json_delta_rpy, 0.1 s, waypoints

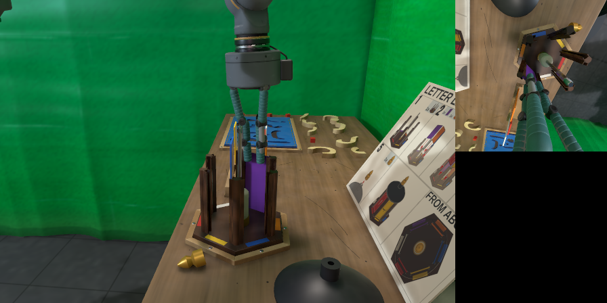R 453 -381 142, -3 -6 -100, -88 48 0, 18. Base. Camera -200 -404 383, 93 11 -34, 12 -99 0

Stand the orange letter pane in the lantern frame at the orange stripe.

{"arm": {"position": {"x": 9.9, "y": 1.2, "z": 50.0}, "rotation": {"roll": 0.0, "pitch": 0.0, "yaw": -6.7}, "grip": 0.12}, "base": {"forward": 0.1, "left": -0.1, "turn_left": 0.0}}
